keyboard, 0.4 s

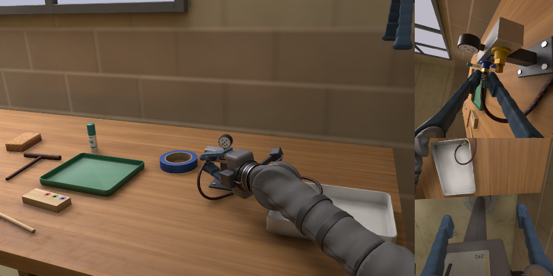R 392 110 827, 0 100 0, 26 0 97, 124. L -11 400 873, -54 15 82, 18 98 -7, 12. Camera 485, -1 36 93, 100 3 0

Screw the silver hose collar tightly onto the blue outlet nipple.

L> d1 f1 z10
